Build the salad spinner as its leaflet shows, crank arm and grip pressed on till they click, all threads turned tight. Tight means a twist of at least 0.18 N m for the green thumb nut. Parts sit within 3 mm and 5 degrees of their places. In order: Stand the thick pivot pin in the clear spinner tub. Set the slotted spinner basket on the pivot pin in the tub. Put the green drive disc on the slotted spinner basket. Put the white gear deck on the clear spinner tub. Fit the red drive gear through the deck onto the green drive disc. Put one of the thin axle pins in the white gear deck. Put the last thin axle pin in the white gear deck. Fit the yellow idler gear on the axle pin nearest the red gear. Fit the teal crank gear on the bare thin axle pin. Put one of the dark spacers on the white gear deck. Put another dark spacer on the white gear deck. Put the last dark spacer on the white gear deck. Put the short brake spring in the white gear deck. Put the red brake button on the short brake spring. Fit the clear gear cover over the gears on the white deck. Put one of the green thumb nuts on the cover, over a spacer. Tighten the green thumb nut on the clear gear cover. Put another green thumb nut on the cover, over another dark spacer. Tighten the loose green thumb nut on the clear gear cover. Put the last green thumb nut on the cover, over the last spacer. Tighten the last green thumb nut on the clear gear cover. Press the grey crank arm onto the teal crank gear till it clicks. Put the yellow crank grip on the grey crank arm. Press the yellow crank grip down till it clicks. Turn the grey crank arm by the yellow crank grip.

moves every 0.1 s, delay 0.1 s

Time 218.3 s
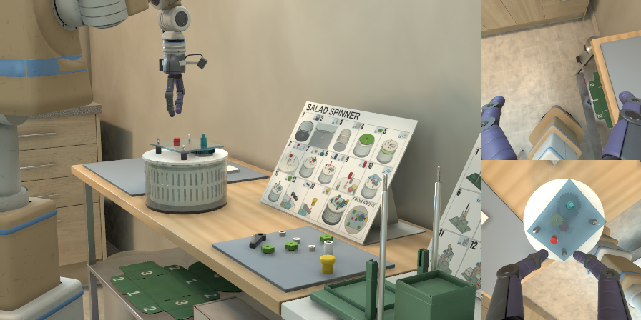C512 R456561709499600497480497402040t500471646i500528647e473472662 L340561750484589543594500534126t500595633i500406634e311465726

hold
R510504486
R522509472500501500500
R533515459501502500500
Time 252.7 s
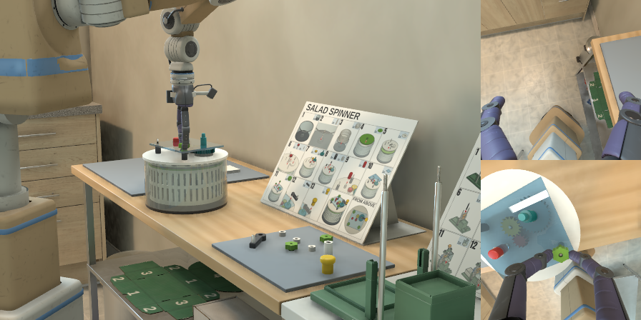C512 R463579685499600499500499400022t500481646i500519647e490481647 L340561750484589543594500534126t500595633i500406634e311465726

R499499499500557500500t500517493i500478490
R499498498500558500500i500479491
R499498498500558500500t500516493i500479491e500505500
R499498498500558500500
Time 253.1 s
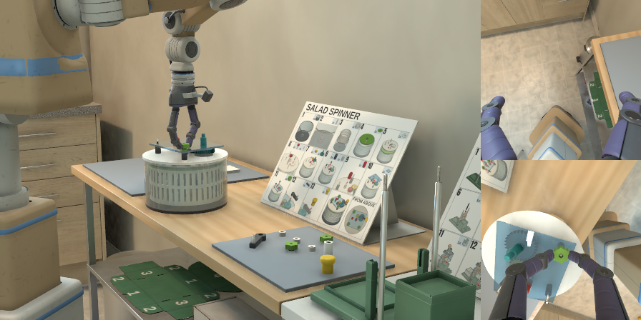C512 R463579685499600500426499432018t500483646i500517646e491484646 L340561750484589543594500534126t500595633i500406634e311465726

R499498498500559500500
R499498498500559500500t500516494
R498498498500559500500
R498498498500559500500e499504502
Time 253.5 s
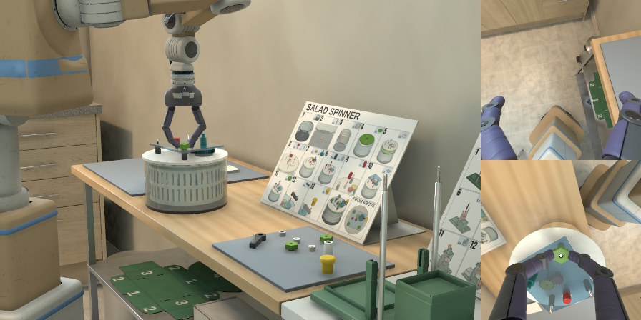C512 R463579685500600501400500499018t500483646i500517646e492486646 L340561750484589543594500534126t500595633i500406634e311465726

R498498499500559501500e497499503
R498498499500558501500e499496502
R498498499500558500500
R499499499500559500500e499503502
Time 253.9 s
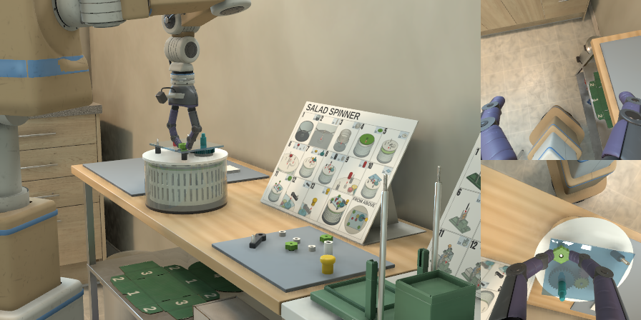C512 R463579685500600501442499581017t500483646i500518646e492487646 L340561750484589543594500534126t500595633i500406634e311465726

R499499499500558500500e499498502
R499498499500558500500
R499498499500557500500e499502502
R499498499501546500500t500508497i500489496
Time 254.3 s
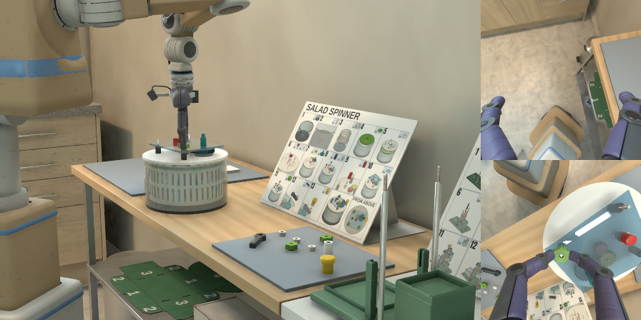C512 R463579685501600500521500598017t500483646i500518646e491487646 L340561750484589543594500534126t500595633i500406634e311466726

R500498499501524500500t500501500i500499500
R500497499t500498500i500502500
Rt500496500i500504500
R499497499t500491500i500508500
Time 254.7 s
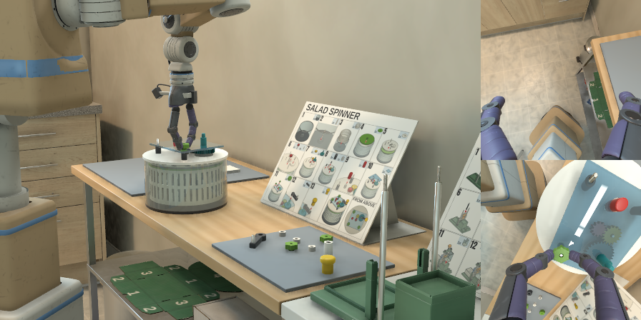C512 R463579685501600501551499586022t500481646i500520647e492487646 L340561750484589543594500534126t500595633i500406634e311466726

R499497499t500491500i500508500
R499497499500487500500t500495500i500504500
R499498499500465500500
R499499499500449500500e497494503
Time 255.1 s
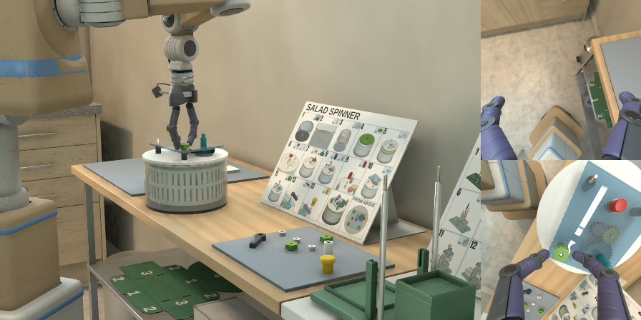C512 R463578685501600501539499592037t500473646i500527647e492487646 L340561750484589543594500534126t500595633i500406634e311466726

R499499499500443500500
R498498499500442500500
R498499499500442499500
R499499499500442499500e495493505
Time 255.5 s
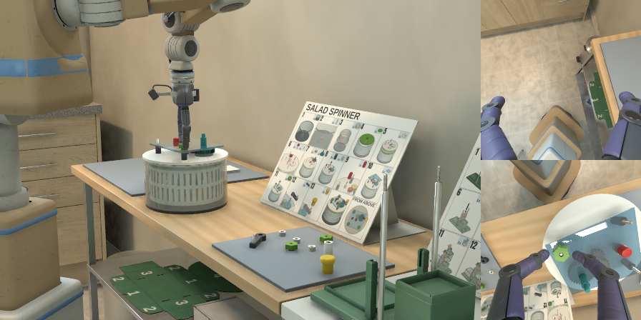C512 R463578685500600501459499591036t500473646i500526647e491484646 L340561750484589543594500534126t500595633i500406634e311466726

R499498499500443500500
R499498499500443500500
R499498499500442500500
R499499499500442500500e496492504
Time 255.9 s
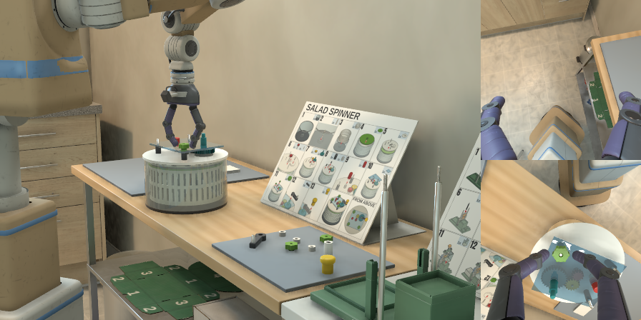C512 R463578685499600501405499531036t500473646i500526647e490482646 L340561750484589543594500534126t500595633i500406634e311466726

R499498499500442499500
R499498499500443499500
R499499499500443500500
R499499500500442500500
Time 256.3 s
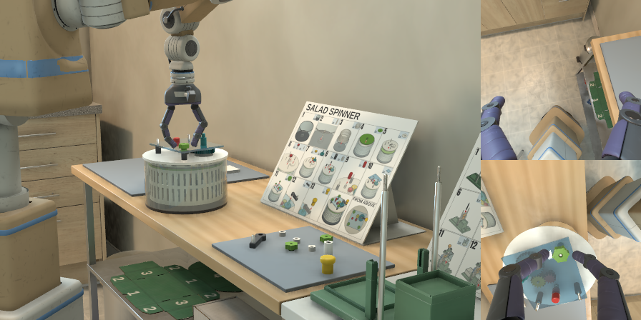C512 R463578685500600500414500450036t500473646i500526647e489479648 L340561750484589543594500534126t500595633i500406634e311466726

R499499499500442500500
R499498499500442500500
R499498499500441500500e499500502
R499498499501442500500e500504501
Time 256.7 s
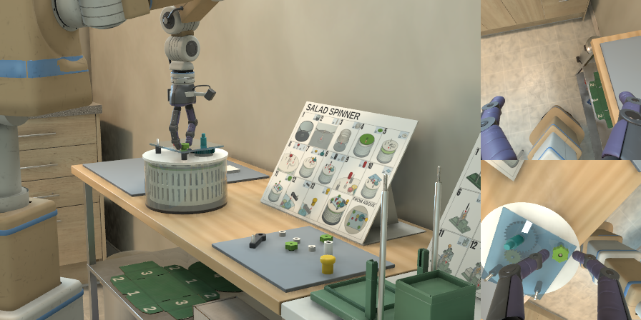C512 R463578685499600499480499402036t500473646i500526647e488477648 L340561750484589543594500534126t500595633i500406634e311466726

R499499499501442500500
R499499499500455499500
R499498499500477499500
R499498499500494500500
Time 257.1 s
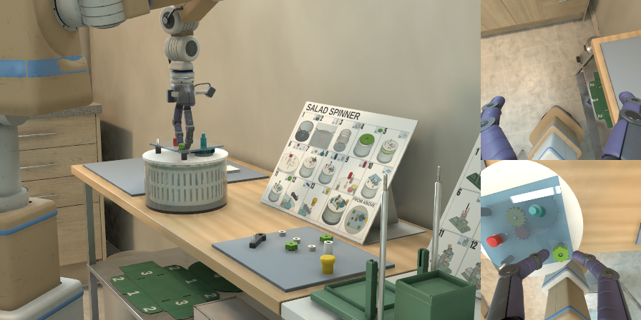C512 R463578685500600499548499412036t500473646i500526647e488477649 L340561750484589543594500534126t500595633i500406634e311466726

hold
R500499499500500500500
hold
hold
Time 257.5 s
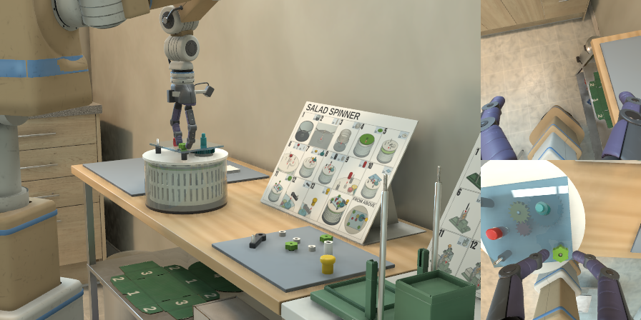C512 R463578685500600499550499413036t500473646i500526647e488477649 L340561750484589543594500534126t500595633i500406634e311466726

R498500499t500506500i500495500
R498501499500499500500
R499501499500500500500t500506500i500495500
R500500499500505500500t500506500i500495500
R499499499501523500500t500506500i500495500
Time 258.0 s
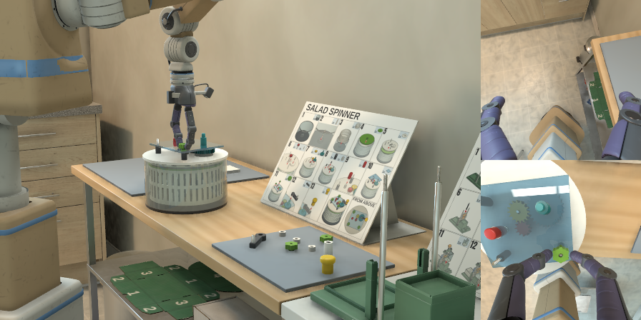C512 R463579685500600499550499413025t500479646i500522647e488478649 L340561750484589543594500534126t500595633i500406634e311466726

R499499498500543500500t500501500i500495500
R500499498500553500500t500506498i500493498
R500499498500554500500t500516493i500479491
R499499499500554500500t500526487i500467482
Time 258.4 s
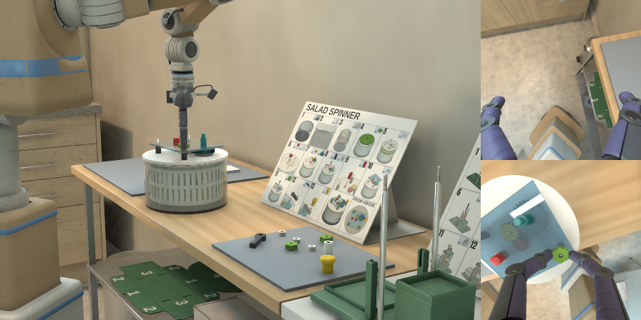C512 R463579685500600500492500400021t500481647i500519647e490481647 L340561750484589543594500534126t500595633i500406634e311466726

R499499499500556500500t500528485i500464479e500506501
R499498498500556500500t500528486i500464480
R499498498500556500500
R499498498500555500500
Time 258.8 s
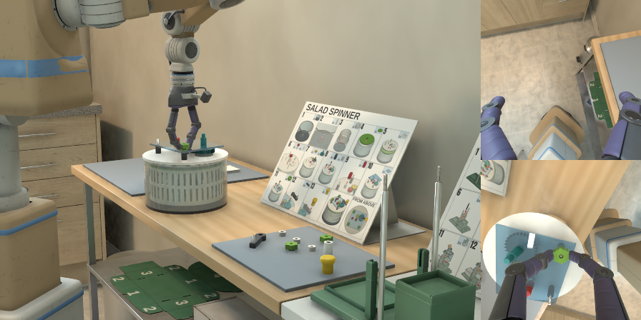C512 R463580685500600500422500437018t500483646i500517646e491484647 L340561750484589543594500534126t500595633i500406634e311466726

R499498498500554500500
R499498498500554501500e500504500
R499498498500555501500
R499498498500555500500
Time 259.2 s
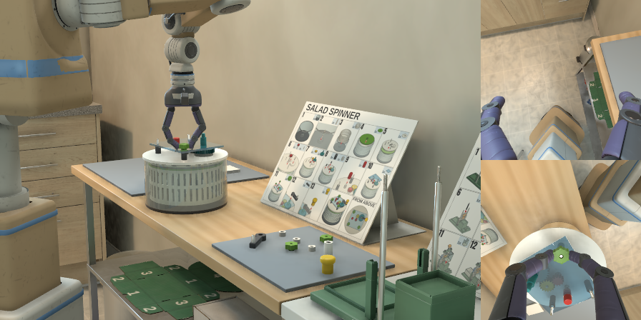C512 R463580685499600501401499510018t500483646i500518646e492486646 L340561750484589543594500534126t500595633i500406634e311465726

R499498499500556500500
R499498499500555500500e499501502
R499498499500554500500e497495504
R499498499500544500500
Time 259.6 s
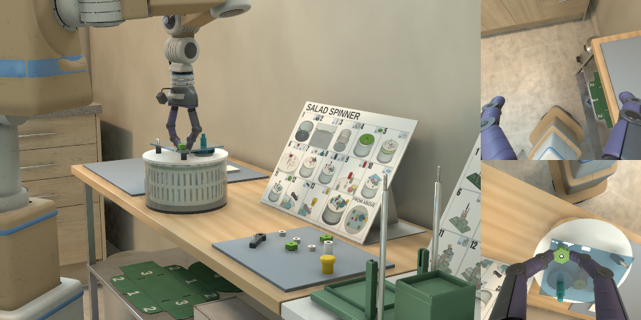C512 R463580685500600501438499578018t500484646i500518646e491487646 L340561750484589543594500534126t500595633i500406634e311465726

R500498499500536500500
R500498499500531500500
R500498499500530500500
R500498499500530500500
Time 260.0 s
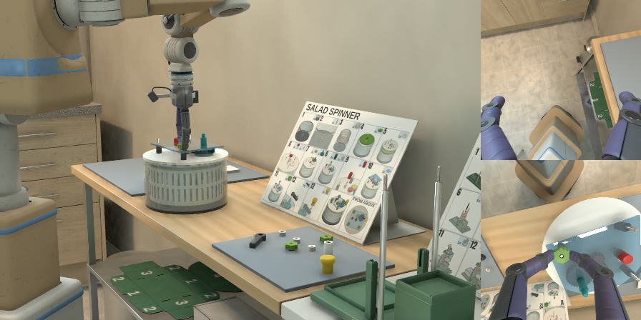C512 R463580685500600501484499599018t500483646i500518646e492488646 L340561750484589543594500534126t500595633i500406634e311465726

R501498498500527500500e499498501
R501498499500518500500
hold
hold
